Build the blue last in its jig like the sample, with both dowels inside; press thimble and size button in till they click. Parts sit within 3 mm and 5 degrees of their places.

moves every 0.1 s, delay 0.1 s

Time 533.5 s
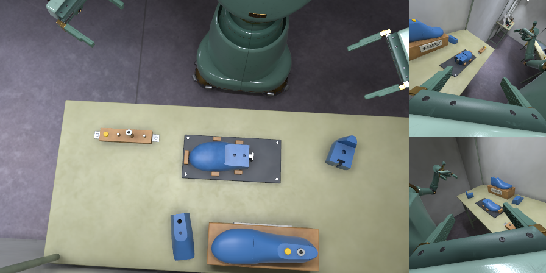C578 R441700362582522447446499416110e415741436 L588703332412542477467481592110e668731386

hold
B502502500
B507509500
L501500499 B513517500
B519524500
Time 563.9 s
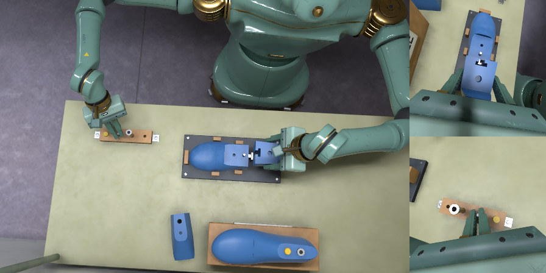C578 R432772309520586453408500461006e423731408 L541753291450587503505500600065e633731308

L495500501499499500500
L495500501
L497501501
L500502500
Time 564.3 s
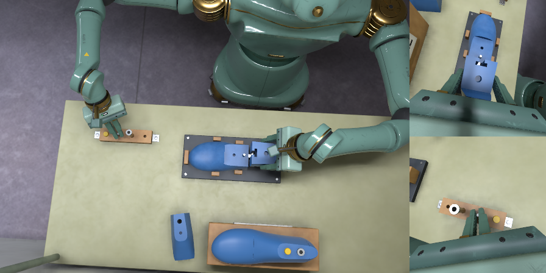C578 R432772309520586453408500461006e423731408 L539754291451587502504500600065e631732308

L501502500
L501502500
L500502501
L500502501
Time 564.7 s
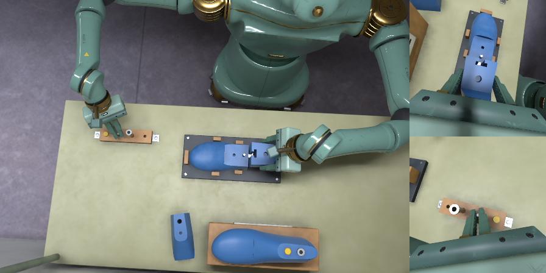C578 R432772309520586453408500461006e423731408 L539755291450587502504501600065e632732308

L500498501
hold
hold
hold
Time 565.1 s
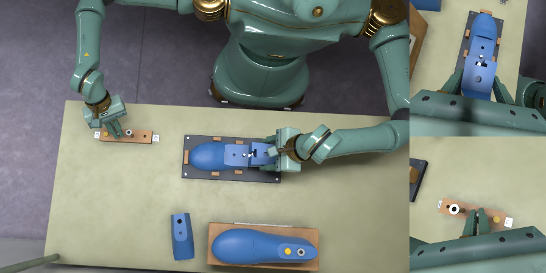C578 R432772309520586453408500461006e423731408 L539755291450587502504500600065e631732308

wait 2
L500499501
L499500501
L498500501
L498499501
L498500501
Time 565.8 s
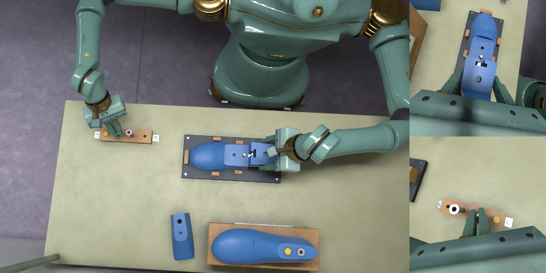C578 R432772309520586453408500461006e423731408 L539755291451587502504500600065e631732308

L497501501
hold
hold
L499499501
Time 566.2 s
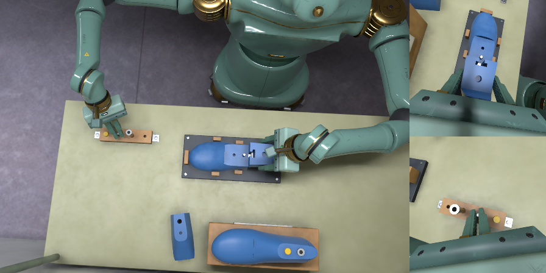C578 R432772309520586453408500461006e424731408 L538756291451587502504500600065e630732308

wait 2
L499502501
L500506501
L500509501
L500509501
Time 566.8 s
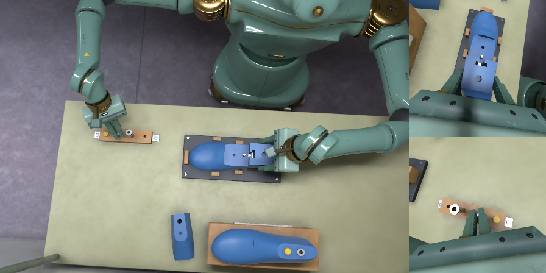C578 R432772309520586453408500461006e423731408 L538758291451587502504500600065e631734308

L500510501
L500512501
L501511501
L501509501
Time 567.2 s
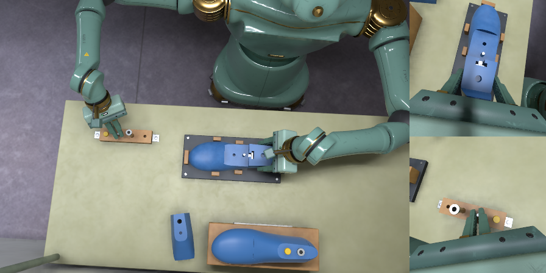C578 R432772309520586453408500461006e423731408 L538763291450587502504500600065e632737308

L502508501
L502508501
L501506501
L501504501
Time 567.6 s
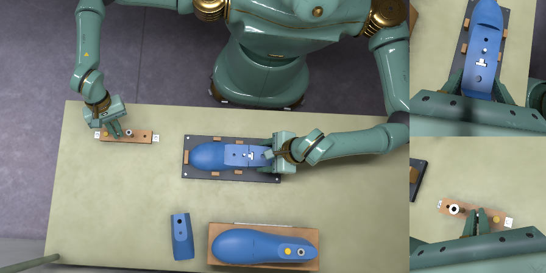C578 R432772309520586453408500461006e423731408 L539767291450587501504501600065e633739308

hold
hold
L502500501
L503499501
L504499501
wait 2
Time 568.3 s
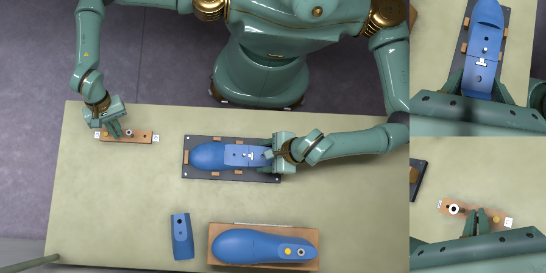C578 R432772309520586453408500461006e423731408 L539767291450587501504501600065e633740308

L503500501
hold
hold
L503498501
L503497501
hold
hold
L502497501
L501498501
hold
L501499501
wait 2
L500500501500500501525
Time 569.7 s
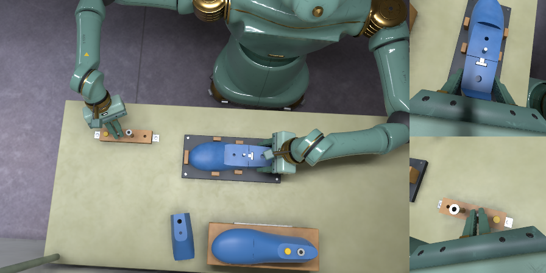C578 R432772309520586453408500461006e424731408 L539767291450587501504501600065e633740308

R500498501 L499498501
R500490501 L499490501
R500481501 L502479500500500500510
R501475501 L513472500500498500500
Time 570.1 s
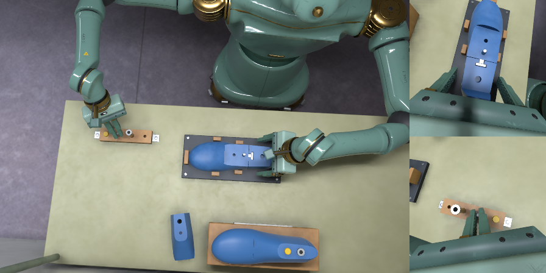C578 R432768309520586453408500461006e423730407 L538763291450586502504500600100e633738308

R503470501500498500500 L526470498500496500500
R510463499500495500500 L538475496500493500500
R518457498500493500500 L545480495500491500500
R531459496500490500500 L549485495500490500500
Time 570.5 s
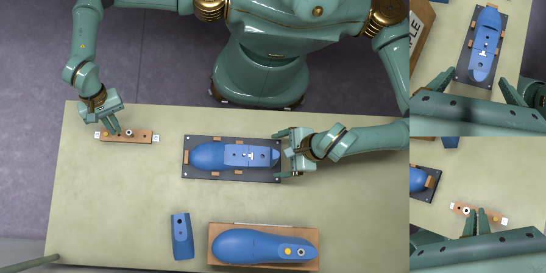C578 R436754309523586454410500456006e423730403 L553753290449586496494501600100e645732311

R542466494500487500500 L550487495501490500500
R550476492500486500500 L550490495501490499500
R554485491500487500500 L551491495500490499500
R556493490500487500500 L551492495500489499500
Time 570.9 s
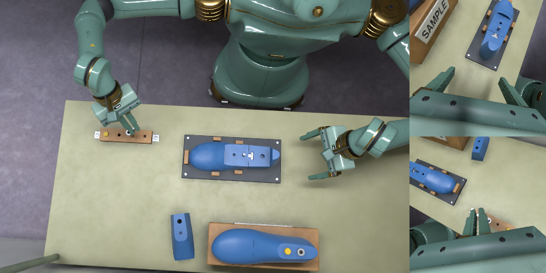C578 R456743306531586459420500440006e424729390 L574748288450586489480501598100e662731318

R557498490500486499500e505496470 L551493495500489500500
R557503490500486499500e507497469 L551495494500490500500
R557506491500487500500 L551498494500490499500
R556509491500487500500 L548501494501492499500
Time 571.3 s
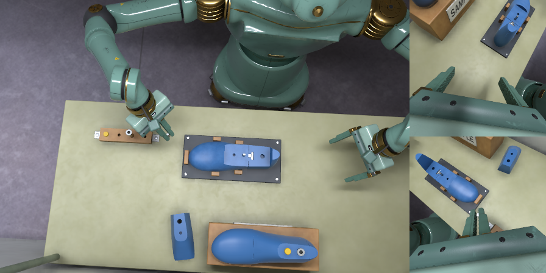C578 R477743302538586466432500427006e426728380 L593746286452586482467501594100e673730327

R555512491499487499500 L542504495501494500500
R554514490499487499500 L528507496500496500500
R553516491500487500500 L515509497
R546516492500490500500 L506507498500499499500
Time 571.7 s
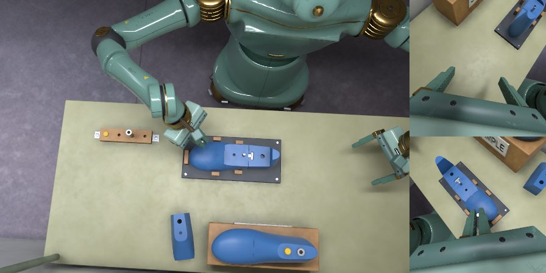C578 R500749298543586473447500415006e431730365 L607748284454586479459500591100e683731337

R538515493500494499500
R526512495
R515509497499499500500
R507505499
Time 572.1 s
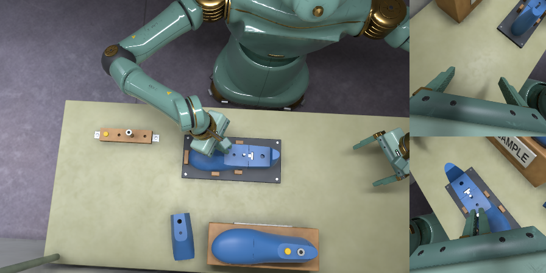C578 R514755295546586477454501411006e438733353 L608750283454586479458500591100e683732338

R502501500
hold
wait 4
R501499500
R503500499
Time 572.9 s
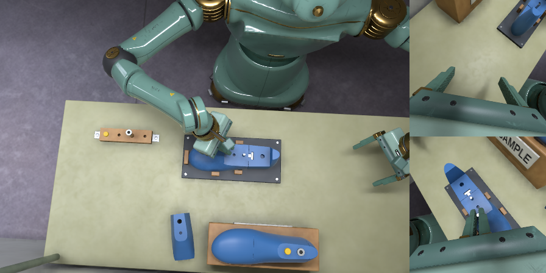C578 R516756295546586477454500411006e439733352 L608750283454586479458500591100e683732338

R505500498
R506501498
R506500498
R505500498
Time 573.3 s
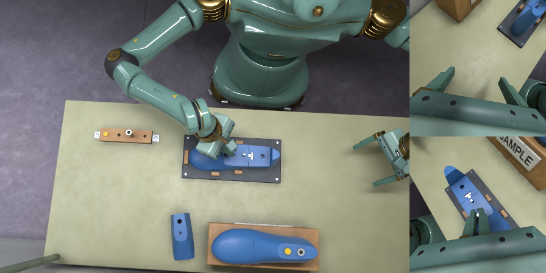C578 R518756294546586477455500411006e441734350 L608750283454586479458500591100e683732338

R505500498
R505500498
R505501498
R504502499
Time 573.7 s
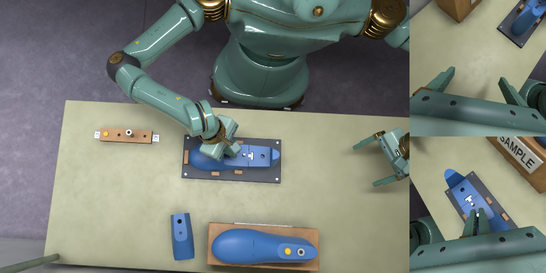C578 R520756293546586477455500411006e442734349 L608750283454586479458500591100e683732338

R502504500
R500504501
R499505501
R500505500
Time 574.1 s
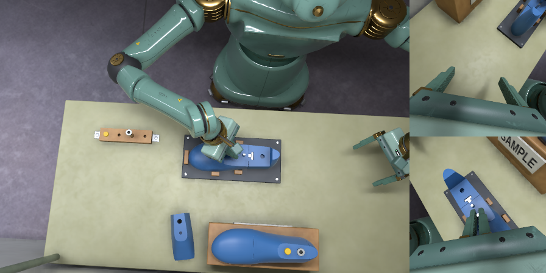C578 R520759293546586477455500411006e442735349 L608750283454586479458500591100e683732338

R500506500
R500505501
R500505501
R500505501
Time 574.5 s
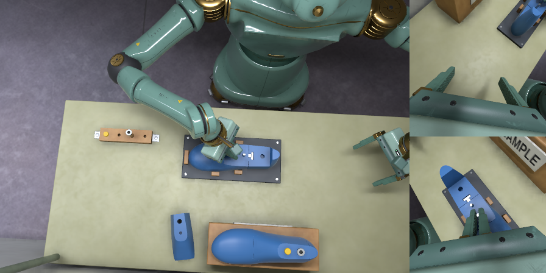C578 R520761293546586477455500411006e442736349 L608750283454586479458500591100e683732338

hold
hold
R500500500500500500513
hold
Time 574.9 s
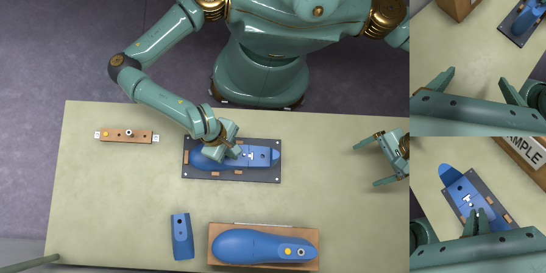C578 R520762293546586477455500411019e442736349 L608750283454586479458500591100e683732338

R500499501500500500540
R499493500500501499540
R498485499500502499537
R493481491500507500500
